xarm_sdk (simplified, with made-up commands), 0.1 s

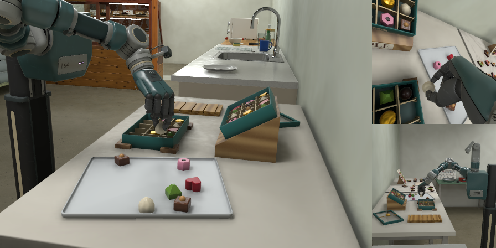R 539 -142 81, 1 0 -100, 92 -38 1, 10, tips 15 29 125, 16 64 126, 7 44 69, -10 41 61, -21 40 55. Base. Camera 992 -927 352, -42 86 -29, 90 44 3
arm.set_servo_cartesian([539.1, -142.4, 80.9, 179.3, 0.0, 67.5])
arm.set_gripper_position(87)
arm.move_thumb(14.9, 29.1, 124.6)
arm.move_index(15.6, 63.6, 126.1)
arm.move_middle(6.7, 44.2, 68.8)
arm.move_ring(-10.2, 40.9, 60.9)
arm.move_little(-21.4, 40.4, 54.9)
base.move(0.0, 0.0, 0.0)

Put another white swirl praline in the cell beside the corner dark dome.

arm.set_servo_cartesian([500.0, -119.6, 69.4, 179.9, 0.1, 67.5])
arm.set_gripper_position(0)
arm.move_thumb(15.5, 34.3, 123.6)
arm.move_index(16.2, 58.4, 124.9)
arm.move_middle(6.7, 43.7, 69.1)
arm.move_ring(-9.9, 40.6, 61.2)
arm.move_little(-20.9, 39.8, 55.5)
